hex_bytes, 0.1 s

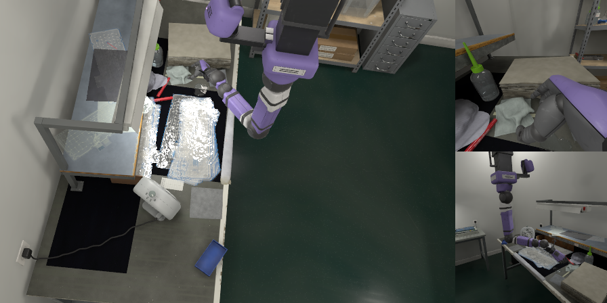R 27 1688 1317, -65 75 13, 20 0 98, 38, tips 15 8 122, 15 87 123, 6 36 87, -9 31 78, -19 32 71. Camera 1783, 11 88 45, 99 -13 0

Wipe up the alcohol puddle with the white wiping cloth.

8038498A97EE80281596C800800800800800800800800800800800800800800800
